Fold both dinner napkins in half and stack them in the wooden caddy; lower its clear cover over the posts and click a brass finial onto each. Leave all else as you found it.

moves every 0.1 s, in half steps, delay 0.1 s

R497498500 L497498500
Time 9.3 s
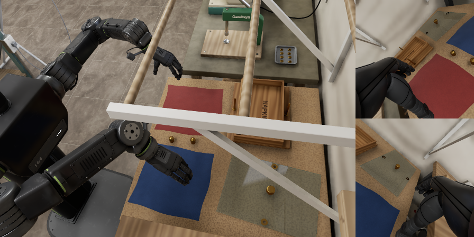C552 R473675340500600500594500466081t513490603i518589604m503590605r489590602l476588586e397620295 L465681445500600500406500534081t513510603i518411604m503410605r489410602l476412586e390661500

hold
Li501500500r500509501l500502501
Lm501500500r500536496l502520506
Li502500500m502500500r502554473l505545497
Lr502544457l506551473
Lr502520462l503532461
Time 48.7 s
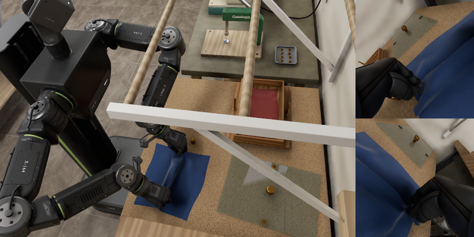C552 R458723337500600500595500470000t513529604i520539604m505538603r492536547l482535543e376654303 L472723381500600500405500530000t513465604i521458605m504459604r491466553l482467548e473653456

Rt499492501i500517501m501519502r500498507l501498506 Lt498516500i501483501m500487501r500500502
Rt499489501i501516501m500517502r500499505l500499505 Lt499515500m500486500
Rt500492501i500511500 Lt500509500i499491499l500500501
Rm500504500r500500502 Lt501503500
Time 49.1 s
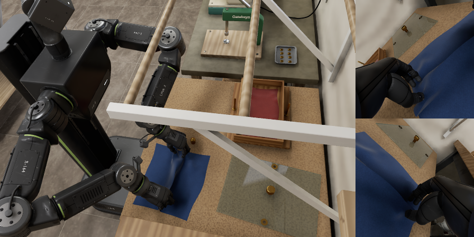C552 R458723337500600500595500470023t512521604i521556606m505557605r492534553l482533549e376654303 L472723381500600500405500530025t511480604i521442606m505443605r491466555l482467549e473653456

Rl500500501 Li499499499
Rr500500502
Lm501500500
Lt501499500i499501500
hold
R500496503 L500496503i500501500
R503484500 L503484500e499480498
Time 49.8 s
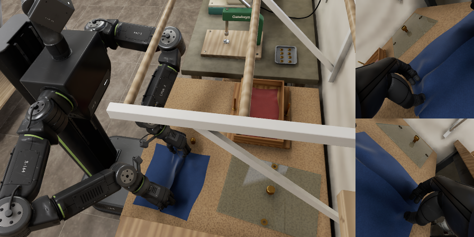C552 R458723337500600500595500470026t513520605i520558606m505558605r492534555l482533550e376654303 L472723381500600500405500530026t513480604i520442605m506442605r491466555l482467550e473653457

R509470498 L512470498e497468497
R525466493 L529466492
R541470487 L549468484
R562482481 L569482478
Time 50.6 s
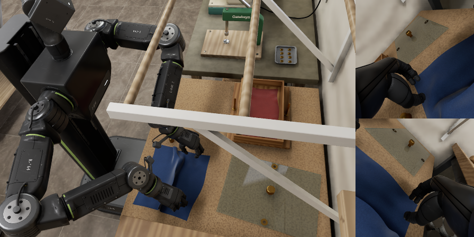C552 R472718332500600500595500470025t513520605i520558606m505558605r492534555l482533550e386652304 L487718376500600500405499530025t513480604i520442605m506442605r491466555l482467550e472652456

R515500496
L507500499
hold
hold
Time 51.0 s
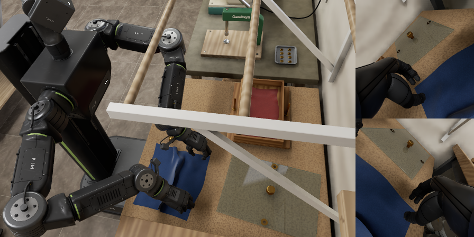C552 R474718331500600500596500471025t513520605i520558606m505558605r492534555l482533550e388651304 L490718375500600500405500530025t513480604i520442605m506442605r491466555l482467550e473655456

hold
R497512503 L497512503
R493526503 L497528503
R491538505500502500500 L497540503e496540495
R491544505 L498544501499500498500e496550501
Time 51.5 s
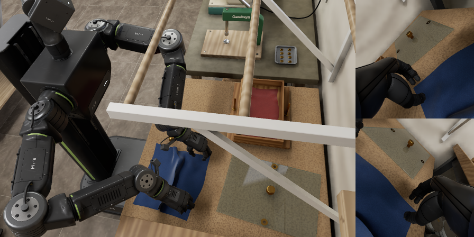C552 R474721331500600500596500471026t513520605i520558606m505558605r492534555l482533550e388652304 L490721375500600500405500530025t513480604i520442605m506442605r491466555l482467550e472657456

R493540503 L498540501e495548504
R497534503 L501534502
R509520498 L507522499
R523510494 L513512497e495522494
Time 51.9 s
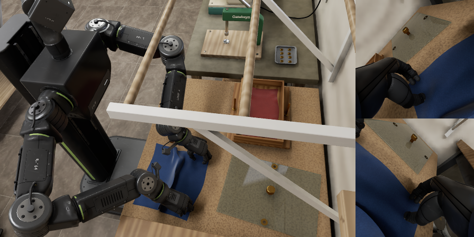C552 R473727332500600500595500470026t513520605i520558606m505558605r492534555l482533550e390654305 L491727375501600500405501530025t513480604i520442605m506442605r491466555l482467550e472664456

R534504491 L520504497e496520498
R541504487 L525504496t500495500i500502500m500502500r500500499e495524494
R543504486i500501500 L528504493t501490498i499504499m500504499r500500497l500500498e495522497
R543504486t500502500 L528504493i499504499e493522495
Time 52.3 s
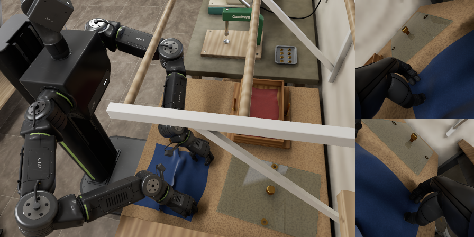C552 R478727330500600500595500470026t513519605i520557605m505558605r492534555l482533550e395654306 L494728374501600500405501530022t513479604i520444605m506443605r491466555l482467550e471667456

R541504487 L528504493t500494499l501500498e493522495
R537504488i500502500 L523502494t500500501i500499501r500500498l501499498e493520495
R527504492t500503499 L516502497t499503501m500499501r500500498
Lr500499498l500500498
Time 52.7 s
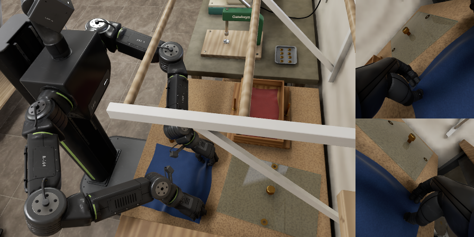C552 R485727328500600500595500470026t512519605i520557605m505558605r492534555l482533550e399653307 L498728373501600500405501530013t513472603i519448604m506446604r491466552l482466547e470670455

Rt501503499i500502500 Lt500502501m500500501r500499499l500501500
Lr500500501
Lt500501501r500500502l500500502
hold
Rt501504500i500499500m500498500r500500499 Lr500500502
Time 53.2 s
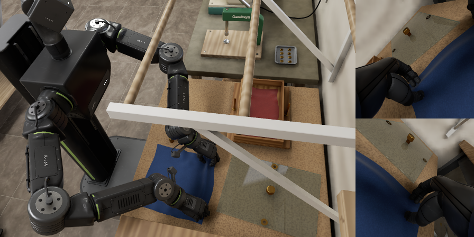C552 R486728328501600500595499470024t513522604i520558605m505558605r492534555l482533550e400653307 L498728373501600500405501530015t513475604i519447605m505446605r492466552l482466547e470670455

Rt501507499i500497500m500497499r500500498l500500498 Li501500500
R498494501t501504499i500499500m500499499 L500496503t500503500i501498500m500498500l500500501
R498480501t500495500i500505500m500505500r499500500l501500500 L498482501t500508501i501492501m500492501r500500501
R489464506t499486501i500511500m500511501r500500502l500500501e487484497 L488466504t499513501i500487501m500487501r500500502l500500501
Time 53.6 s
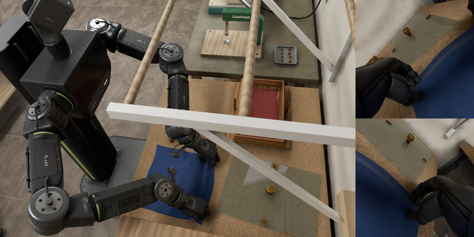C552 R486728328500600500595500470017t513526603i520556605m505556604r492534553l482533548e400653307 L498728373501600500405501530017t513476604i520446605m506445605r492466554l482466548e470670455

R473450511t499485501i500511500m500511501e474478493 L475452510t500512500i500487500m500488500e510468510
R447456520l500500501 L448456519i500492500e513454513
R419472527 L422472527e513446513
R404486531 L407484531e509440505
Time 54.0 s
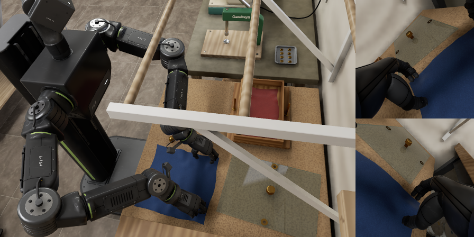C552 R480721330501600500595499470045t512511604i520568605m505568605r492534555l482533550e393650305 L492721374501600499405502530044t513489604i520432606m506432605r492466555l482466549e472663457

R400492532 L402494535501498502500t500501500e506436501
R413496529 L417496531e502438493
R432498524 L436498526e498452491
R457500517 L459500520e499474496
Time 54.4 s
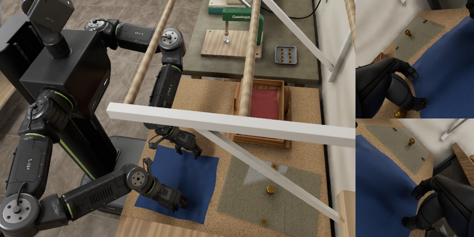C552 R465720334501600500595499470046t512510604i520568605m505568605r492534555l482533550e381652303 L478720379501600499404502529045t513490604i520432606m506432605r492466555l482466549e473654457

L479500512e498488494
hold
hold
hold
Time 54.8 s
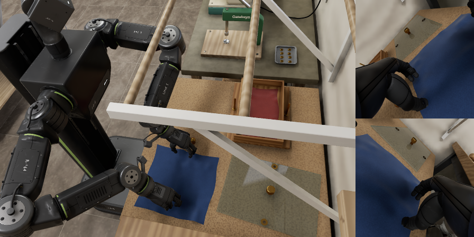C552 R463720335500600500595500470046t512510604i520568605m505568605r492534555l482533550e379653303 L476720380501600500404501529045t513490604i520432606m506432605r492466555l482466549e473652457

R499512496500498500500 L502512496
R501526492 L505524491500502500500e497530493
R501536492 L507534489e497548497
R501536492 L505536491e496560498
R499532496 L503534495e496558501
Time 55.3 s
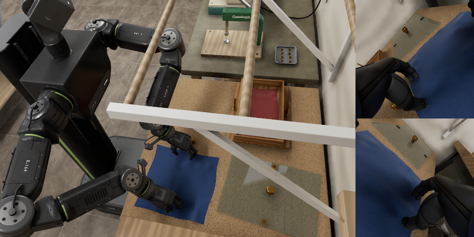C552 R463724333500600500596500471046t512510604i520568605m505568605r492534555l482533550e380654303 L477724378500600500405500530045t513490604i520432606m506432605r492466555l482466549e472658456

R499528498 L502530499e494550499
R498518501 L498520501
hold
hold
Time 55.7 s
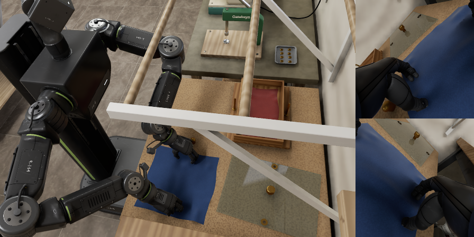C552 R463728333501600500596499471046t512510604i520568605m505568605r492534555l482533550e381654303 L477728378501600500405501530045t513489604i520431606m506432605r492466555l482466549e472663456

Rt501501501
hold
hold
Rt501505500i500495500m500496500 Lt500495500i500505499m500505500l501501501
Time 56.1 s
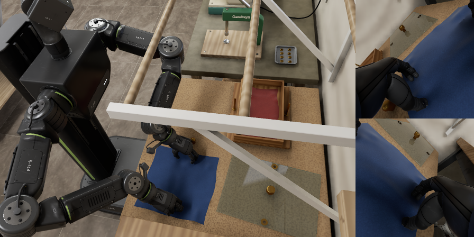C552 R463728333500600500596500471045t512510604i520568605m505568605r492534555l482533550e381654303 L477728378501600500405501530045t513489604i520431606m506431605r492466555l482466549e472664457

hold
Rm500495500 Li500505500
Ri500496500m500496500 Li500504500m500504500
Rt501505500i500496500m500496500 Li500504500m500504500
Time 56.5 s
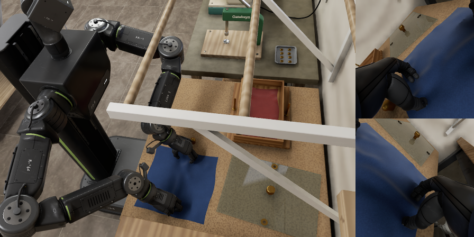C552 R463728333500600500596500471040t512511604i520563605m505564605r492534555l482533550e381654303 L477728378500600500405500530039t512488604i520436605m505436605r492466556l482467550e472664456

Rt501501500m500496500 Lt500499500i500505500m500504500
Rt501500500i500496500m500496500 Lt500500501m500504500
Rm500496500 Li500504500m500504500
Ri500497500m500496500 Lt500499500i500504500m500504500
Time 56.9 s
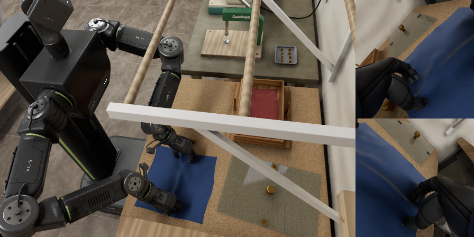C552 R463728333500600500596500471036t512510604i520559605m505559605r492534555l482533550e381654303 L477728378500600500405500530035t512489605i520441605m505441605r492466556l482467550e472664456

Ri500497500m500496500 Li500504501m500504501
Ri500497500m500496500 Li500504501m500504501
Ri500497500m500496500 Li500505500m500505500
Ri500497500m500496500 Li500507500m500506500
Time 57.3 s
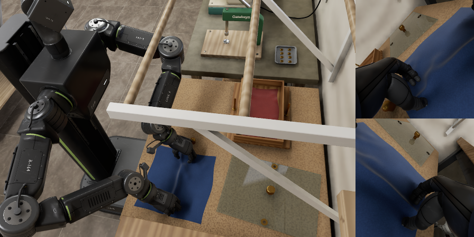C552 R463728333500600500596500471033t512510604i520556605m505554605r492534555l482533550e381654303 L477727378501600499405501530030t512488604i520445606m506445606r492466556l482467550e472664457

Ri500497500m500496500 Li500507500m500506500
Ri500497500m500496500 Li500506500m500505500
Ri500497500m500496500 Li499507499m500506499
Ri500497500m500496500 Li500507500m500506500
